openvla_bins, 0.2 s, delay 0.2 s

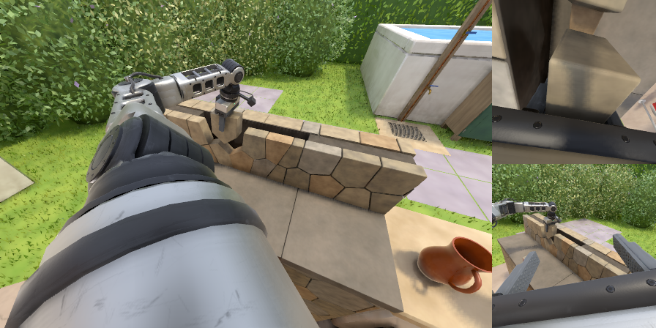R 360 47 26, -37 -59 72, 87 -49 4, 110. L -86 -164 683, -20 62 76, -40 65 -65, 52. Base. Head 63 43. Camera 1356, 0 -72 -69

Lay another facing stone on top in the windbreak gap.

128 128 128 128 128 128 255 128 128 129 128 128 128 83 128 128 128 128 128
